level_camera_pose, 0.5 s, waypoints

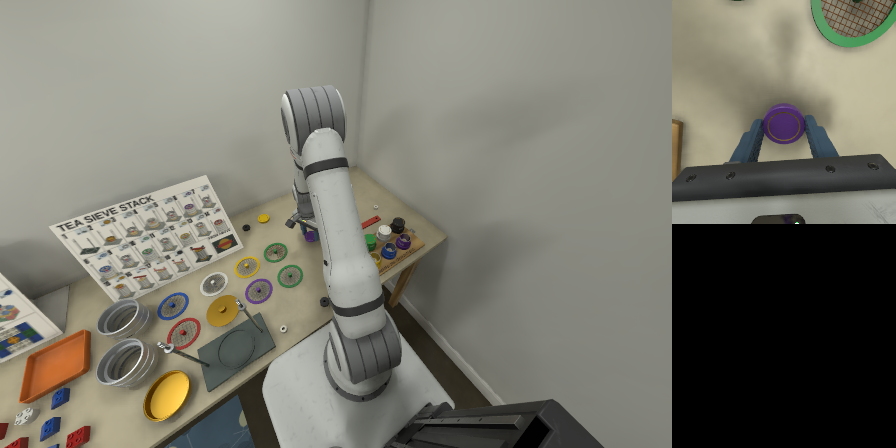R -101 703 567, 0 100 0, -86 1 51, 49. Base. Head -33 48. Camera 735, 0 75 66, 100 0 0
R475676392500600500414501551049 B500500500 E500500

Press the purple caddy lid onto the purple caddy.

R495661390500600499414500551038 E499500
